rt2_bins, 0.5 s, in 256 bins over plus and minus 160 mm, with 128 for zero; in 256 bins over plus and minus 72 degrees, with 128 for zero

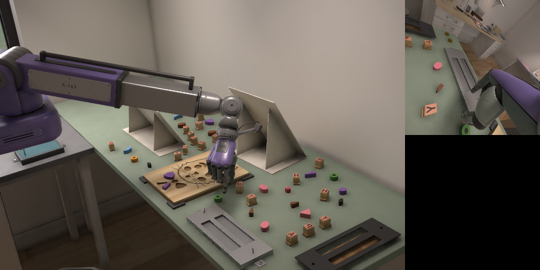R 530 -466 87, -1 0 -100, -75 -66 1, 23, tips 15 18 122, 15 77 123, 6 36 87, -8 31 78, -18 32 70. Base. Camera -75 -1682 883, 37 83 -42, 89 -44 -9

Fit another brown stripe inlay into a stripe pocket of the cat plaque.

0 154 83 105 129 127 138 193 128 128 128 128 128 128 128 128 128 127 128 128 128 128 128 128 128 128
